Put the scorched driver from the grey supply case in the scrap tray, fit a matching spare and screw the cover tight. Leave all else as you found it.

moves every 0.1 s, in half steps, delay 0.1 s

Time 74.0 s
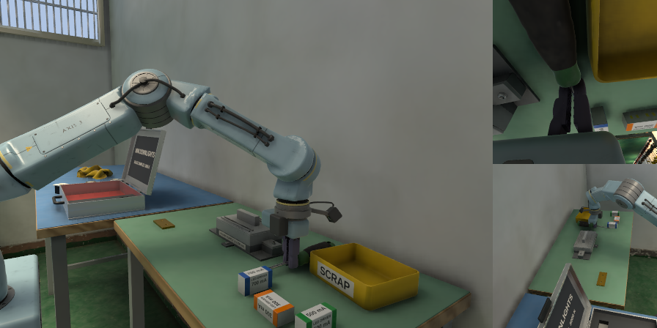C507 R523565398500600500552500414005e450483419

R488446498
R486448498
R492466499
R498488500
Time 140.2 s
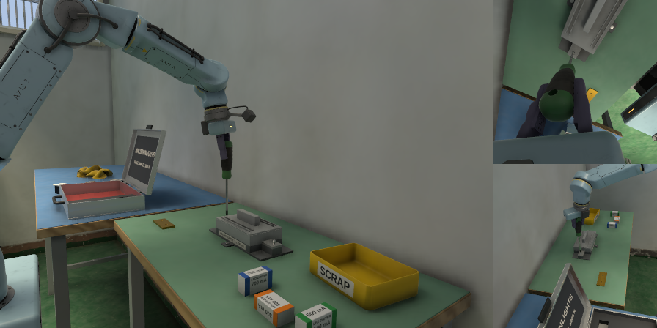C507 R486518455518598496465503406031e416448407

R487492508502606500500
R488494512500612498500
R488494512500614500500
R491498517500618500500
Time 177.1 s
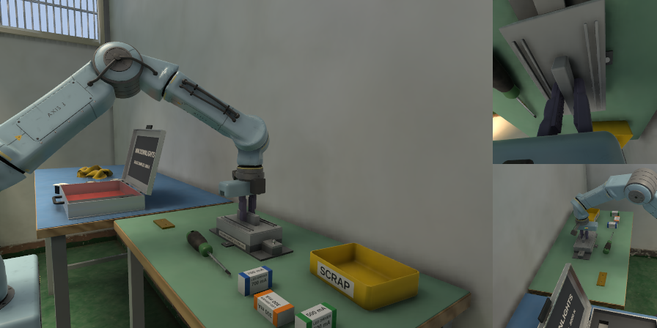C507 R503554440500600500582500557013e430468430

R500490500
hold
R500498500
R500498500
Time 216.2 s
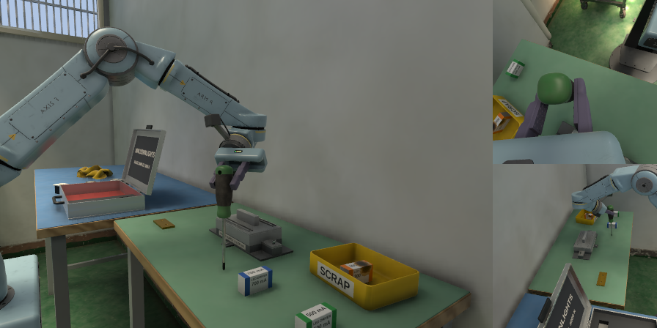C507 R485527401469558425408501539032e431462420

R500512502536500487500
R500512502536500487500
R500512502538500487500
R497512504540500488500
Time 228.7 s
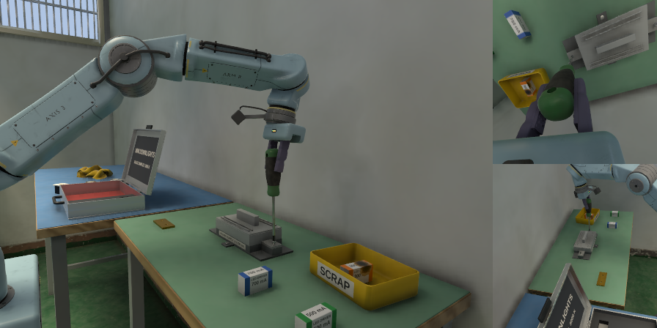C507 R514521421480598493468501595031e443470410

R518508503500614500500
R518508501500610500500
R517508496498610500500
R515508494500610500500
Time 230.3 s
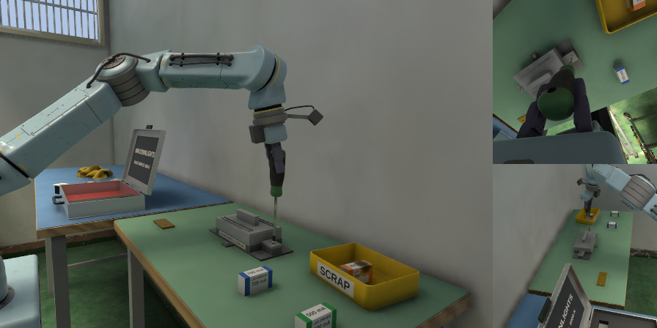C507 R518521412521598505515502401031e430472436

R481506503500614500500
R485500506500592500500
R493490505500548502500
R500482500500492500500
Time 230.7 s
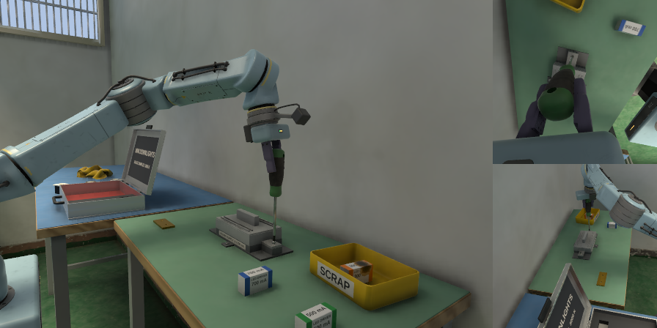C507 R515521413518598489446501416031e430484448

R509482497500436500500
R514488498502400500500
R516490500502390500500
R516492504500390500500
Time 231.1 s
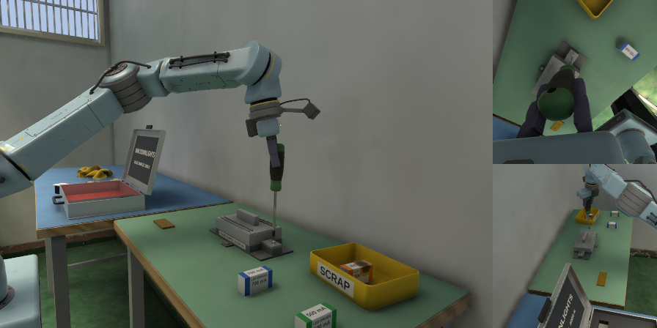C507 R517518412521598500495501400031e429476441

R513494510500390500500
R513494510500392502500
R508496513500394502500
R506500515500394500500
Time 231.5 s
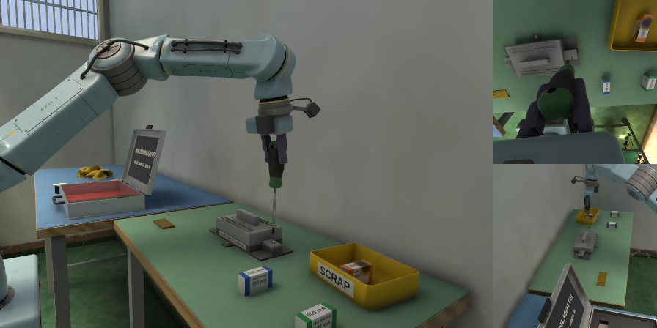C507 R520517415514598515571501429031e432467426

R504500517500394500500
R500500516500394502500
R498502516500394502500
R494500513502396500500
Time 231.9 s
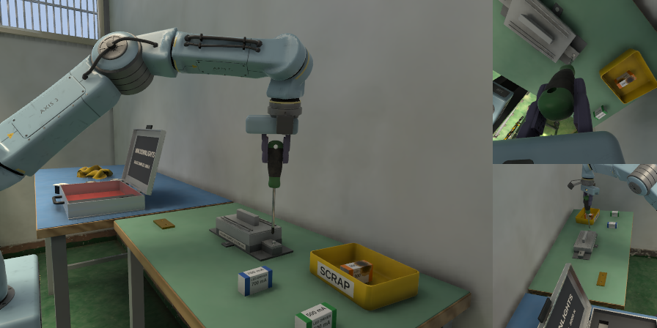C507 R520517418498598521600501503031e438467415

R492500513500398500500
R488500512500398500500
R486502510500398502500
R485500506500398500500
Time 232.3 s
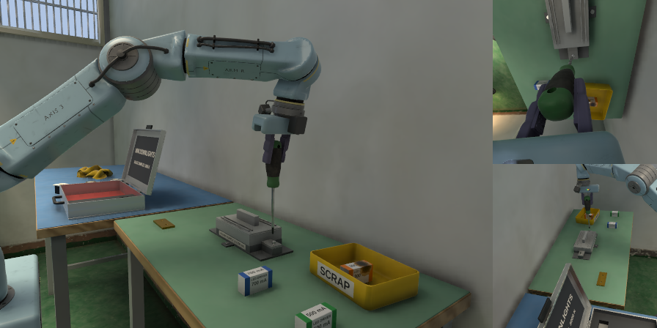C507 R518517421484598514569501572031e444471409

R485500506500396500500
R484498502500396500500e495498509
R484500498500392500500
R483500493498386500500
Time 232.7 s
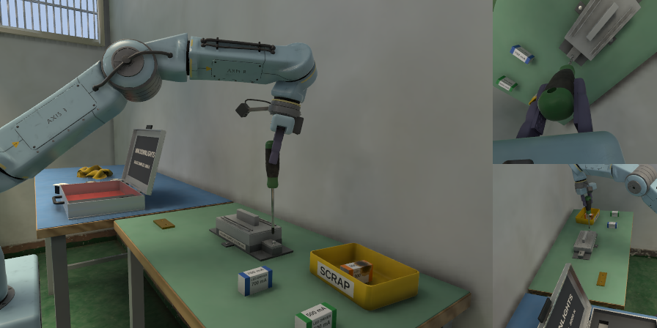C507 R514517422479598499496500600031e445472409

R483498489498384500500
R488498488500384500500
R490498486500382500500
R494500483500382500500
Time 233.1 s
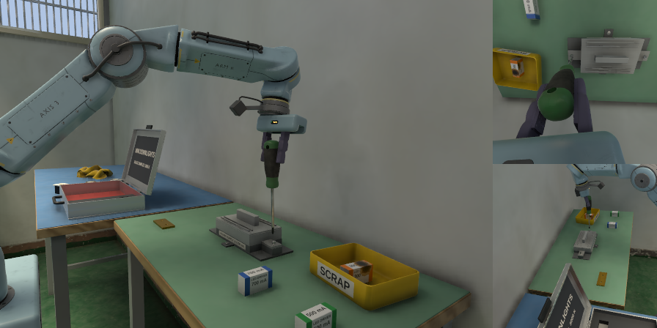C507 R511517419488598483420501560031e439465409

R497500481500384500500
R503500482500384500500
R506498485500382500500
R508498487500386500500
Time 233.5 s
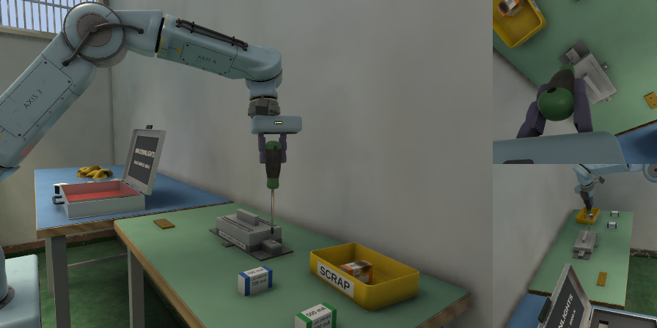C507 R511517416506598480403501475031e432457403

R510498487500390500500
R511500492500404500500
R509500495500426500500
R506500499500452500500
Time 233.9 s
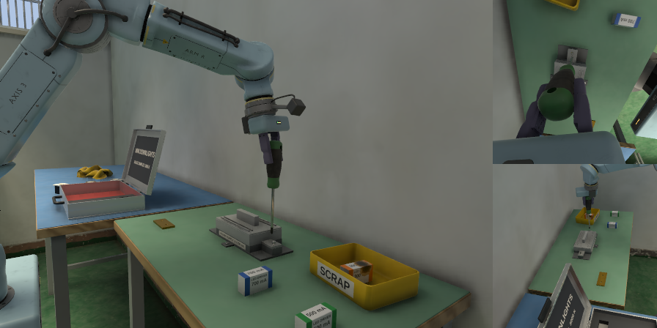C507 R513517414519598490449501414031e428453394

R504498499500478500500
hold
R500500500
hold
R502506498
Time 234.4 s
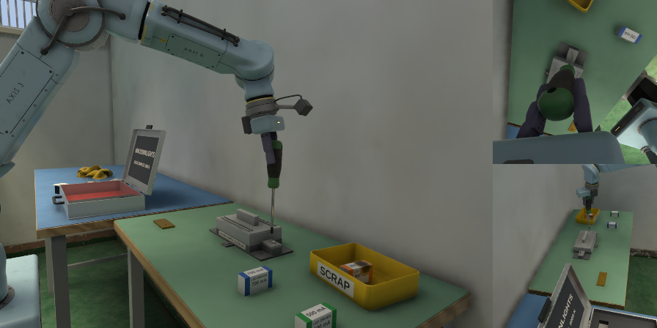C507 R514517413520598493463501407031e428453391

R507516497
R507524497
R504524499
R500516500500512500500
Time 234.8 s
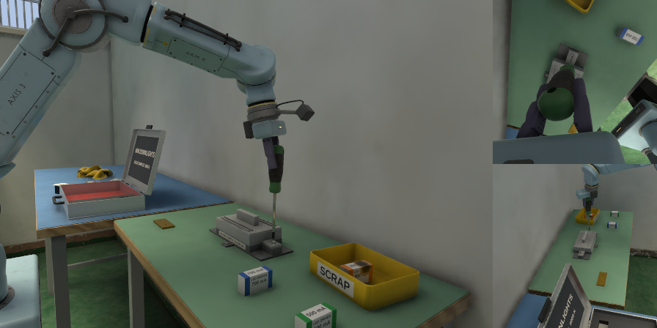C507 R515520413520598493462501407031e429454391

R494508501502532500500
R491508505500558500500
R489508508500586500500
R488506510500604500500
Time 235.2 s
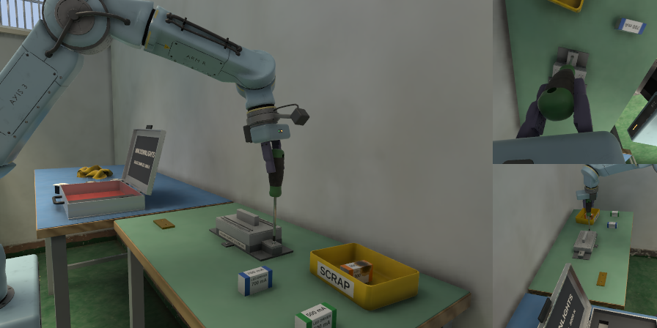C507 R514521413518598489441502419031e429454394

R490506513502614500500
R491506517502618500500
R495506519500620500500
R499506520500618500500
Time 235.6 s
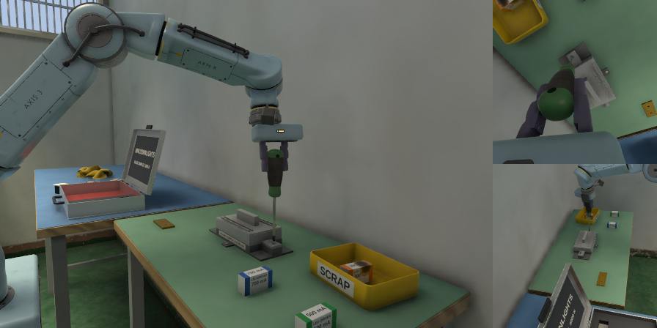C507 R512521416503598480401501489031e433458403

R503506519500618498500
R506508517500618498500
R510508516500620498500
R514508512500620500500
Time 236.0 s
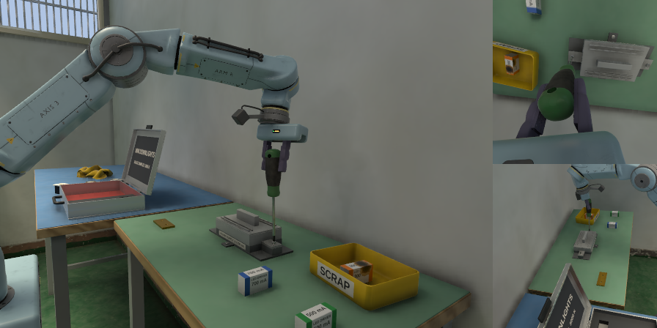C507 R512521419486598484429501570031e440466410

R517508509500616500500
R518508505500614500500
R516508500500612500500
R516508498500608500500
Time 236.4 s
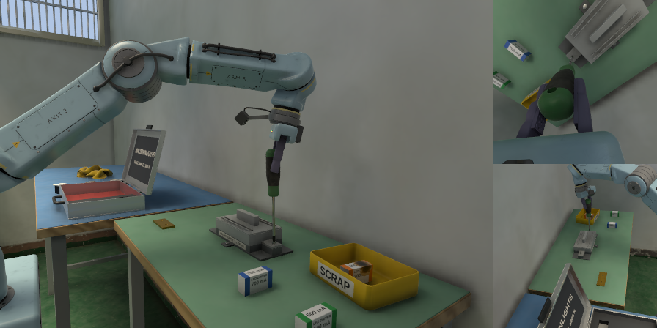C507 R515521421479598501509501600031e445472410

R515508496500608502500
R515508492498608502500
R512508490500608502500
R510508487500608502500e477488529
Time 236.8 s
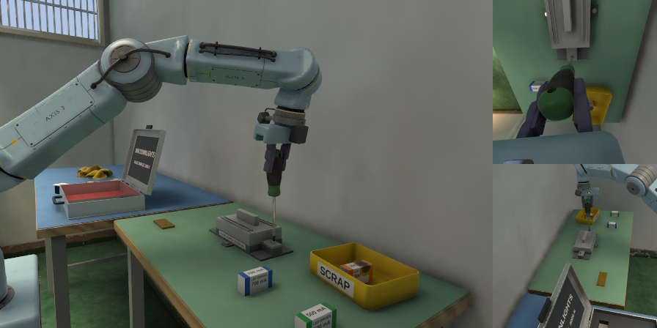C507 R519521420487598517579500562031e444471410

R506508487500608502500
R504508486498608502500
R500508484500608502500
R496508485500608502500
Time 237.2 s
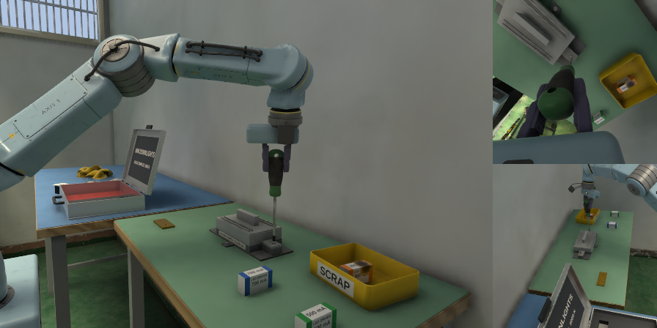C507 R520521417503598522599500484031e438468417

R494506487500608502500
R490506488500608502500
R487506490500610502500e479530572
R485506494500610502500e487542577
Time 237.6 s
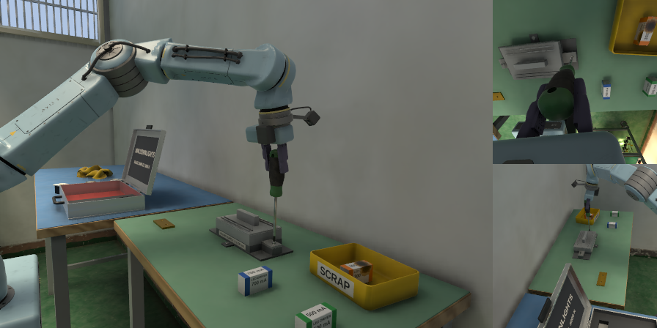C507 R519521414518597514556501417031e432468428

R484506498500610502500
R482506499500612502500
R481506503500612502500
R487498506500578500500
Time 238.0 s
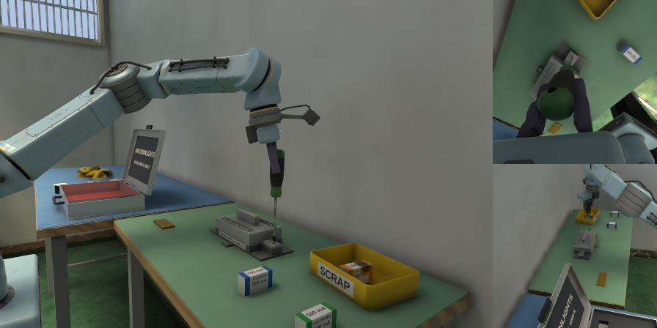C507 R516521412521598497476502403031e429478443

R495486505500532500500
R504480501500474500500
R511486496500422500500
R514490498500396500500
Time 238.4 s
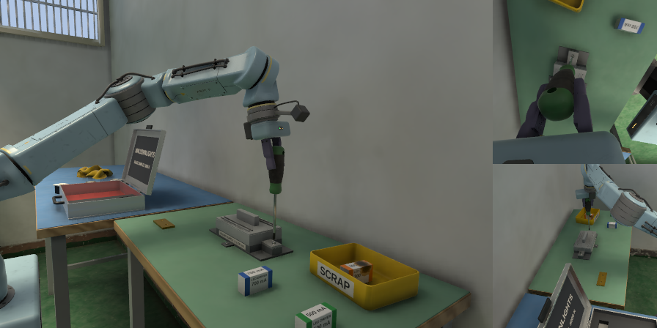C507 R515519413519598491453501412031e430481446

R516490502502390502500
R515492506500390502500
R513494508500390500500
R510494512502394500500
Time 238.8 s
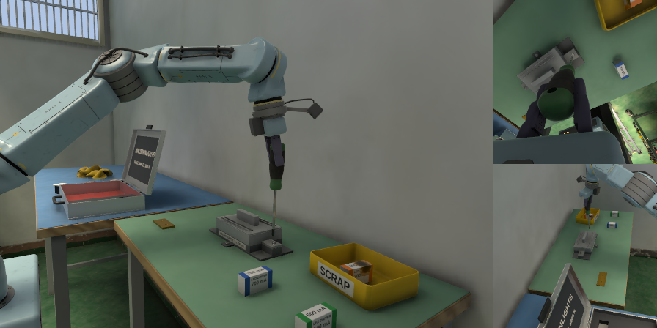C507 R518518413519598508533501405031e430469432

R508496513502394500500e529494444
R506500515500394500500
R502502516500392500500
R500500514500394502500
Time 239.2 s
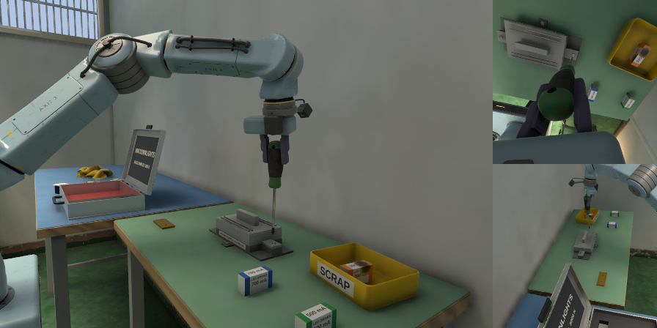C507 R520517416508598520591501459031e435466419

R496500516500396502500
R493502517500398500500
R490500513500398500500
R488500510500396500500
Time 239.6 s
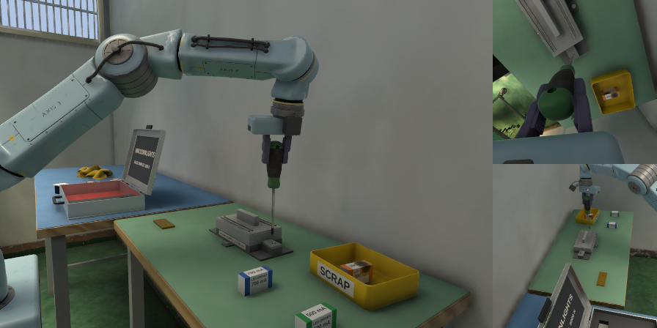C507 R519517420491598520593501537031e442469411

R487500508500398500500
R485500506500398500500
R483500504500396500500
R484500500498394500500
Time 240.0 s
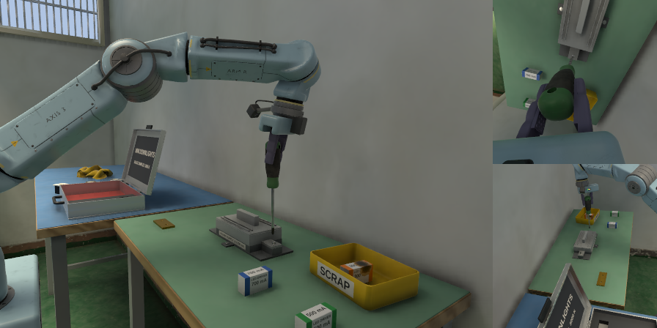C507 R516517421480598508540501592031e445472409

R482498497498390500500
R483498493500386502500
R485500490500384502500
R490500486500384500500
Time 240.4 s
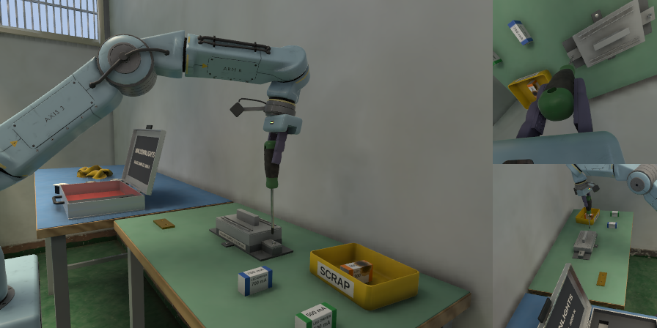C507 R512517421481598490458501591031e442469409

R492500485500382500500
R494498483500382500500
R498498484500384500500
R502498484500382500500
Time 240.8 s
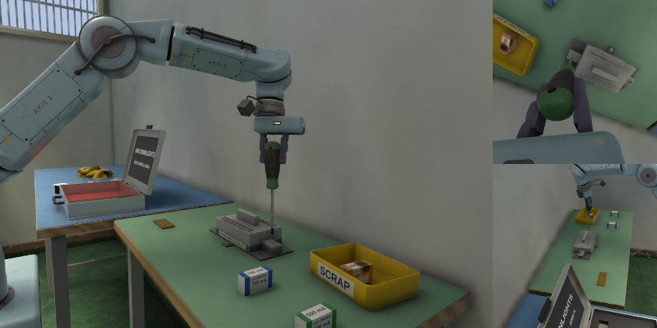C507 R511517418496598479403501524031e435461405

R506500485500384500500
R510500487500388500500
R512500490500394500500
R511500492502410500500
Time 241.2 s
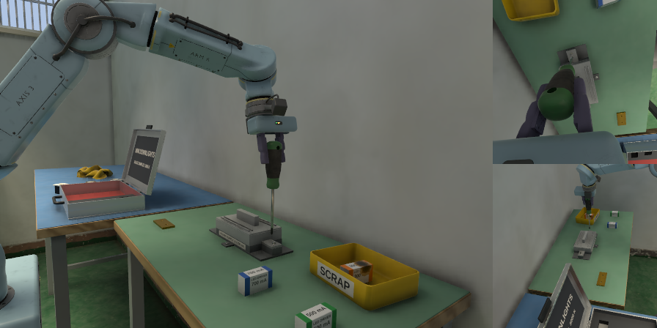C507 R512517414514598483420501440031e429454397

R509498495502432500500
R506498499500460500500
hold
R500500500500498500500
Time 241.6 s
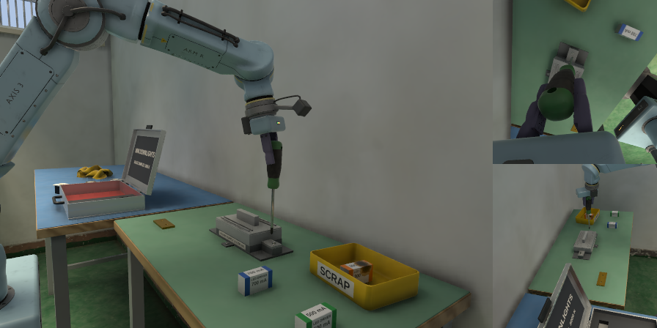C507 R514517413520598493461501408031e428453391

hold
hold
R502508498
R507520497
R509526497
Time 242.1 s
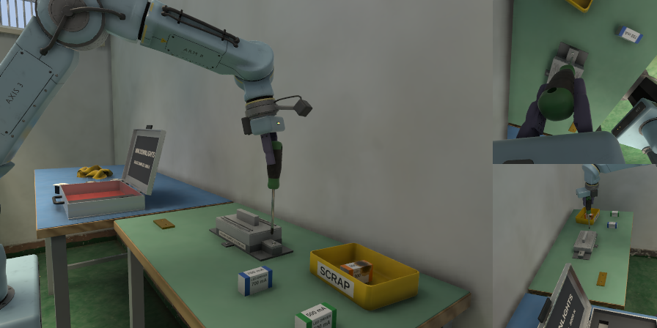C507 R514517413520598493462501407031e428453391

R504524499
R496514499500516500500
R493508503500540500500
R491508507500568500500
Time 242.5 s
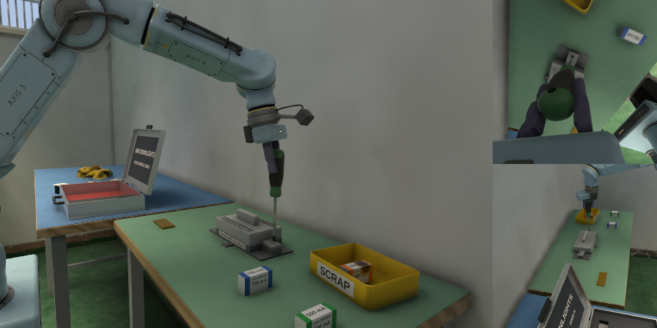C507 R515521413520598492457502410031e429454391

R489508508500592500500
R488508510502606500500
R490508515502614500500
R493508517500618500500
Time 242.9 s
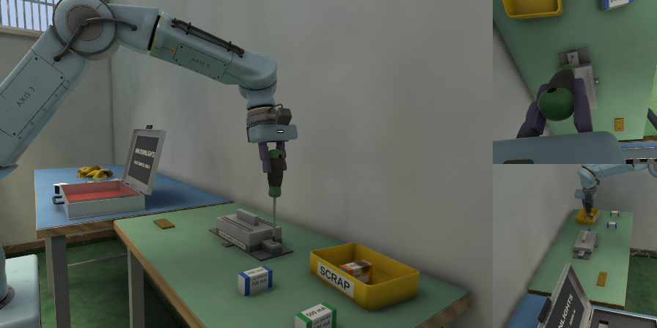C507 R512521414512598482412501452031e431456399

R497508518500620500500
R500508516502620498500
R504508517500620498500
R508508517500620500500
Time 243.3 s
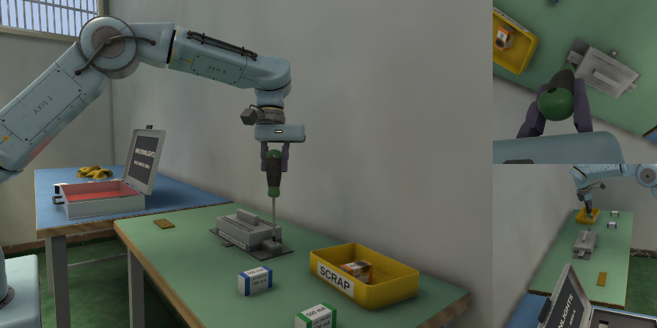C507 R511521418493598480408501539031e437463407

R512508514500618500500
R515508510500616500500
R517508509500616500500
R516508504500614500500
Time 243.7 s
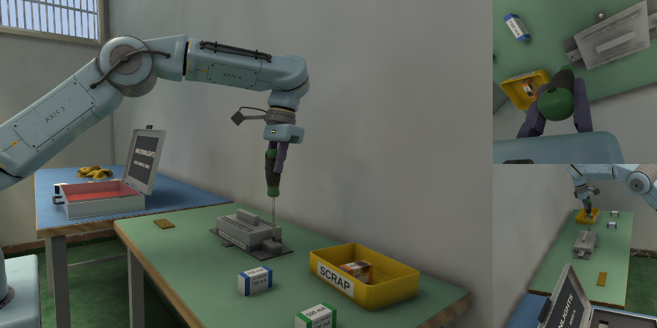C507 R514521421480598493472501596031e444471410

R516508498500612500500
R517508496500608500500
R515508494500608502500e494498511
R514508490500608502500
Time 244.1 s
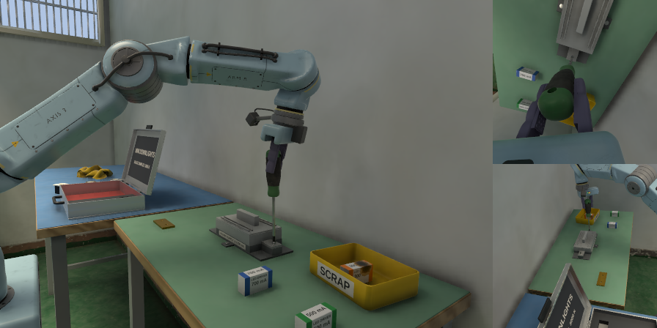C507 R517521421482598511553500585031e445472409

R512508490500608502500
R508508487500608502500
R506508485500608502500
R502508484500608502500
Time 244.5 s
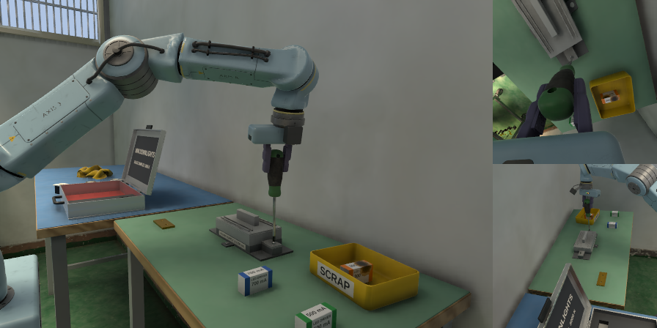C507 R520521419496598522598500520031e441469413

R498508484500610502500e470494550
R496508485500610502500
R494508487499610504500
R490506488499608504500
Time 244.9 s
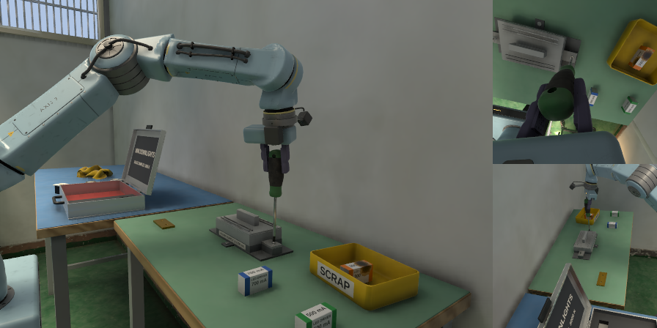C507 R520521415513597519581501442031e434467423

R485506492500608502500
R482506495500610502500
R482506497500614502500e493556576
R484506502500614502500e502566571
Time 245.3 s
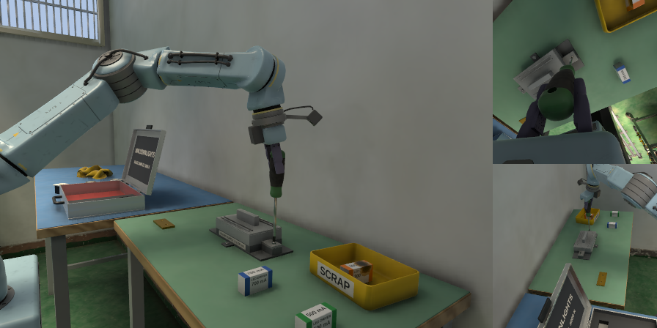C507 R518522412522597504513501401031e429471436

R483504506500606502500e508564558
R489494504500566500500
R498484502500516500500
R506482499500456500500
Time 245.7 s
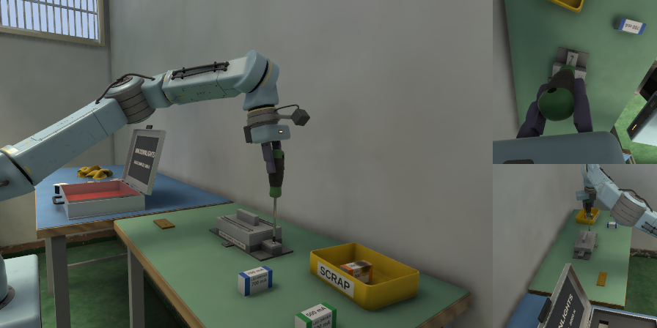C507 R515521413519598489445501416031e430483448

R512486498500412500500
R514490500502392500500
R516490502502388500500
R515492506500390500500
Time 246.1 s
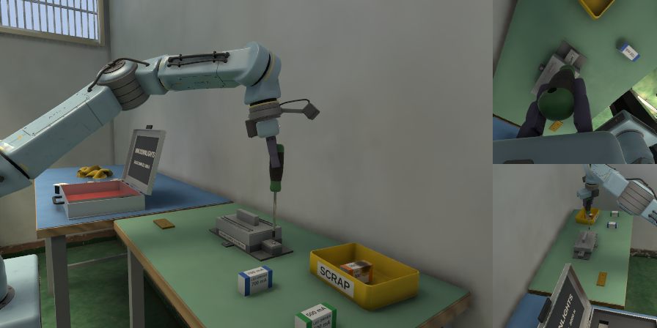C507 R517518413521598501497501400031e429472438

R513494510500392500500
R510496512500394502500
R506498513500394502500
R504500515500392500500
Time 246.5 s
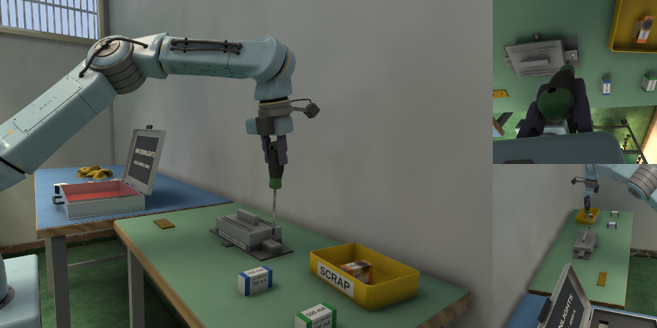C507 R520517415514598516572501430031e433466423

R502502516500392500500
R500500516500394500500
R496500516500396502500
R492500515500398502500
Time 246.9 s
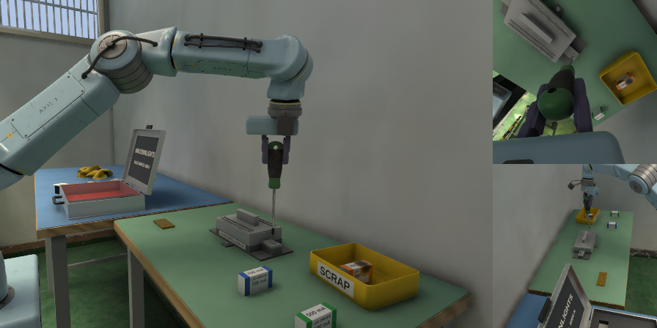C507 R520517418498598521600501505031e439467413

R490502513500398500500
R486502510500396500500
R485500508500398502500
R485500506500398502500
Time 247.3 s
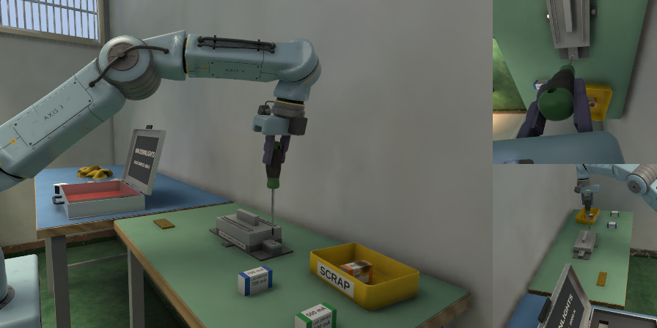C507 R518517421484598514567501574031e445471409

R484500502500396500500
R482500499500394500500
R482498495500388500500
R485498492500386500500e473474508
